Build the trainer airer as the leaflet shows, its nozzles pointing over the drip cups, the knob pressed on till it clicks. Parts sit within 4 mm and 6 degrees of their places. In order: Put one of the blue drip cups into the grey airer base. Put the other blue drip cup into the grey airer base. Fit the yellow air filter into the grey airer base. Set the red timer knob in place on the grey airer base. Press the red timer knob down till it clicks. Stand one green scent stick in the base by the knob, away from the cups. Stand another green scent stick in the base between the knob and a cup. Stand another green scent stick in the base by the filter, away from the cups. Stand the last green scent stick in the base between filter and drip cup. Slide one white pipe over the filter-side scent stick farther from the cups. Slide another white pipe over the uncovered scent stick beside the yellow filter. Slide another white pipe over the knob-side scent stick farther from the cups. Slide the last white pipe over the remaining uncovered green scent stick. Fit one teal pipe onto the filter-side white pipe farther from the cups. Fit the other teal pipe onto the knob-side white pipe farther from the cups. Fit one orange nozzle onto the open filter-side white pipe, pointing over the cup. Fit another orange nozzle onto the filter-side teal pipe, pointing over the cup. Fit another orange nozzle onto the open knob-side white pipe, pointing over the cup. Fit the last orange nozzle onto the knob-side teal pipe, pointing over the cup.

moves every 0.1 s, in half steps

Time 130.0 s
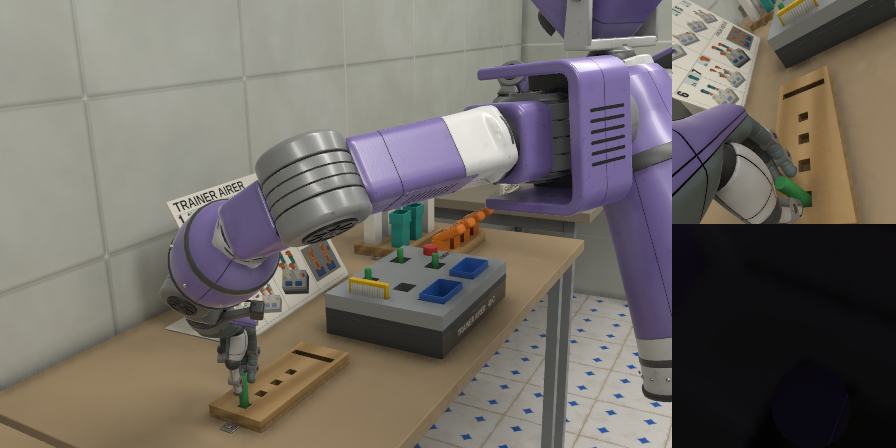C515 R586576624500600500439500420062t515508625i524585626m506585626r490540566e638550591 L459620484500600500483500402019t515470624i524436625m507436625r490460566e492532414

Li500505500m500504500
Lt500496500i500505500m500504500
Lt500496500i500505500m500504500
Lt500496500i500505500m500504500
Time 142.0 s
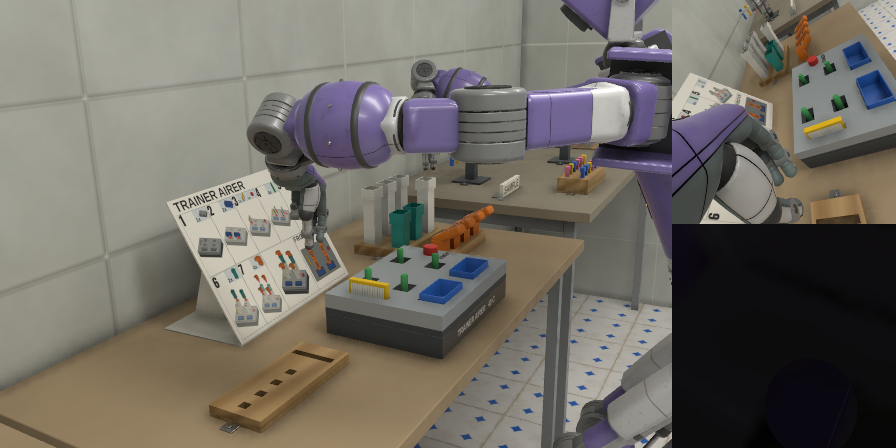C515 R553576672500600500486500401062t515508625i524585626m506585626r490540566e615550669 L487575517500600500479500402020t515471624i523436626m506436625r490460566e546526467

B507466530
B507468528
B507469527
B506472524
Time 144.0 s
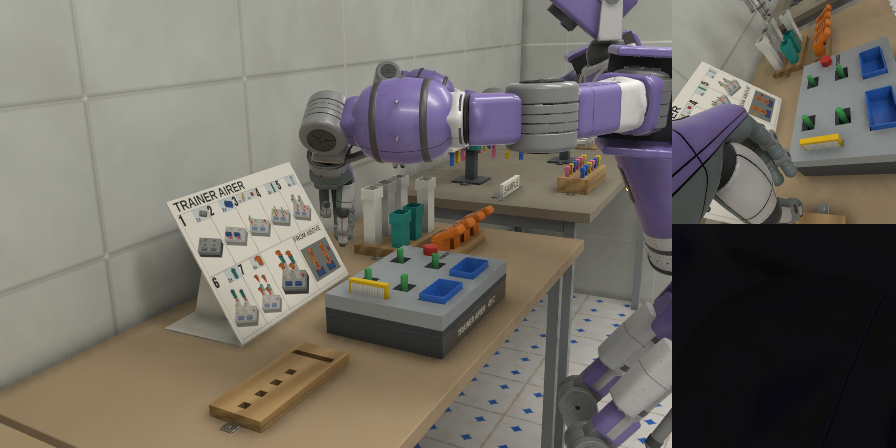C515 R535577683500600500498500400058t515510625i524583626m506582626r490540566e598549692 L499575519500600500497500400020t515471624i523436626m506436625r490460566e566526480

R457522497500542500500i500500499m500498499e506496505
R451526497500548500500t500508499i500497499m500495498r500500498
R448528495501552502500t500501500i500500499m500499500r500500501
R451530497501548502500t500507499i500496500m500497500r500500499
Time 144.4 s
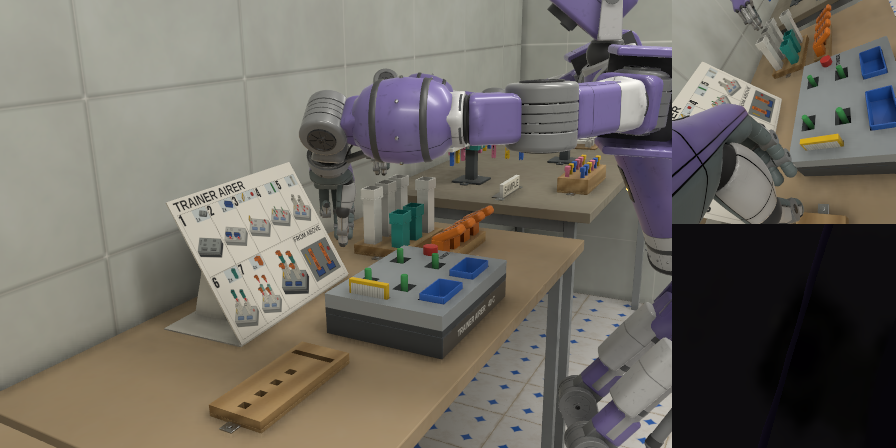C515 R525581682501600500466500406049t515515624i523581625m506578625r490540565e599550692 L499575519500600500497500400020t515471624i523436626m506436625r490460566e566526480

R460534498501540502500t500497500i500500501m500503501r500500501
R472542498500526500500
R485552498500514500500i500501500
R496550499501506502500
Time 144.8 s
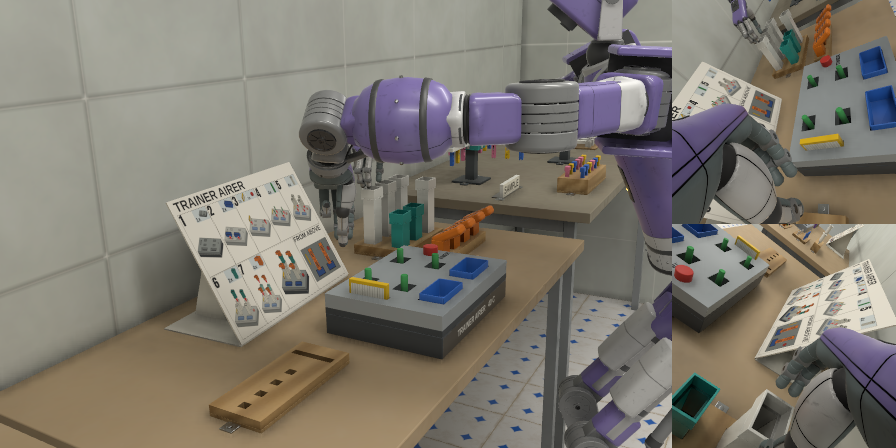C515 R519590682501600500447500415053t515513624i523581626m506581625r490540566e598554690 L499575519500600500497500400020t515471624i523436626m506436625r490460566e566526480

R500544500
R500524500
hold
hold
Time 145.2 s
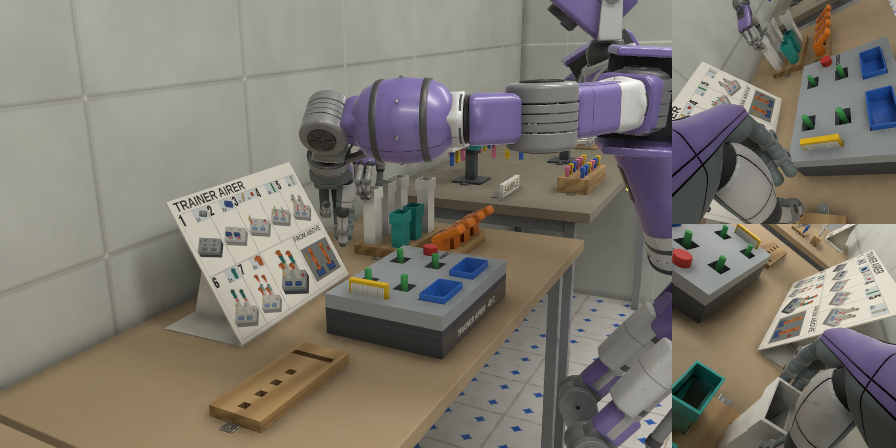C515 R519596682500600500447500415053t515513624i523581625m506581625r490540566e600556689 L499575519500600500497500400020t515471624i523436626m506436625r490460566e566526480

hold
Rt500506500i500495500m500495500
hold
Ri500495500m500495500
Rt499500500i500495500m500495500
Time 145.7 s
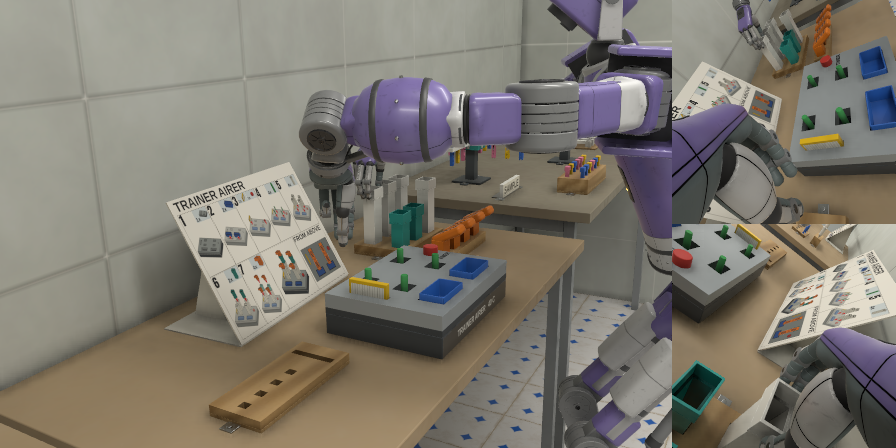C515 R519596682500600500447500415045t515517624i524577625m506577626r490540566e600556689 L499575519500600500497500400020t515471624i523436626m506436625r490460566e566526480

Rt500505500i500498500m500497499
Rt501517497i499493499m500493498r500500498
Rt503529493i499489498m500489496r500500497
Rt503531492i499486497m500487496
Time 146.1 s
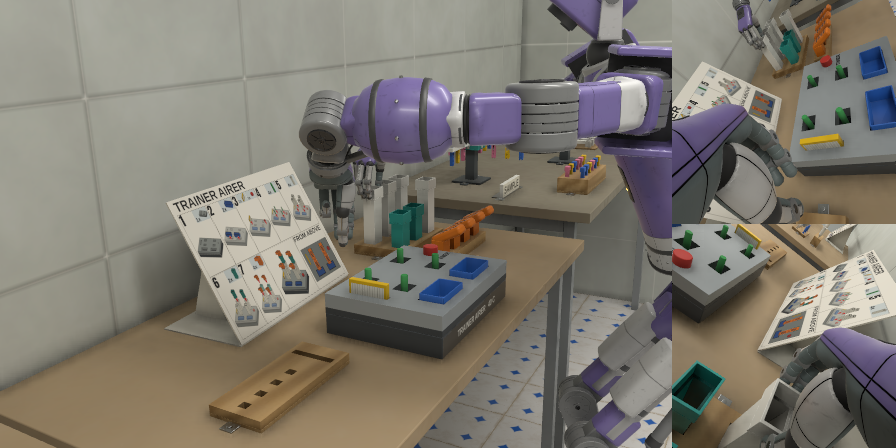C515 R519596682500600500447500415042t515519624i523575625m506575625r490540564e600556689 L499575519500600500497500400020t515471624i523436626m506436625r490460566e566526480

R500488500t503531491i499484496m499484495r500500497
R500468500r500500497
R496442489
R490422468497500499500r500500497
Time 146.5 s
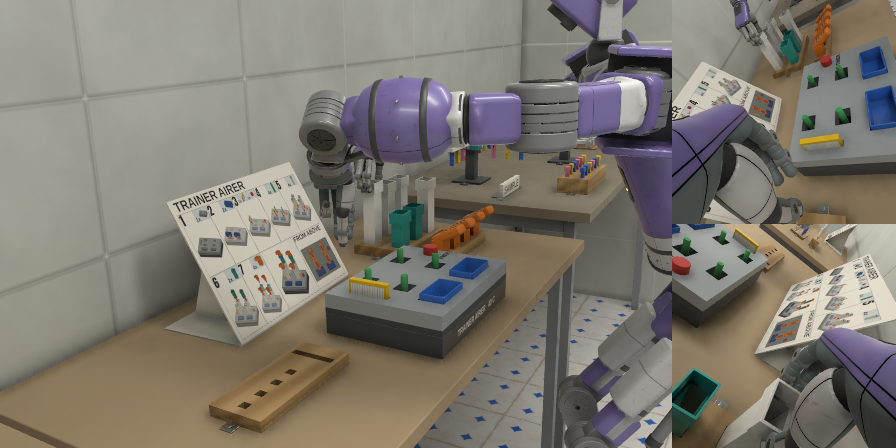C515 R519590681500600500447500415041t515519624i524575625m506575625r490540561e599554690 L499575519500600500497500400020t515471624i523436626m506436625r490460566e566526480

R478426436
R468450405495500497500r500501497
R462468384495500497500
R459474377495500497500
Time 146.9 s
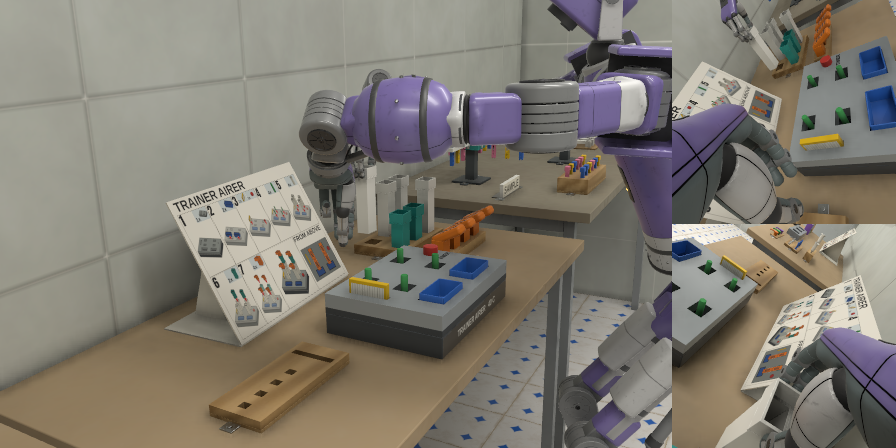C515 R513579664501600497447499416041t515519624i524575625m506575625r490541557e592552685 L499575519500600500497500400020t515471624i523436626m506436625r490460566e566526480

R461474376494500500500r500501499
R467474374494500500500
R474474378494500500500
R480472374496500499500t502530491r500501499
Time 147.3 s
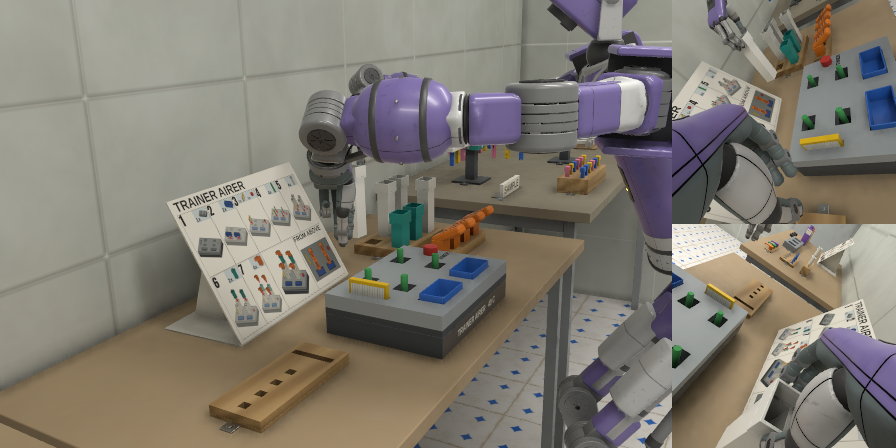C515 R506573638502600494447496416041t515519624i524575625m506575625r490542557e582552675 L499575519500600500497500400020t515471624i523436626m506436625r490460566e566526480

R488474374495500497500
R495472372493500498500e467494449
R503474375e472494452
R509474374494500500500e474494450
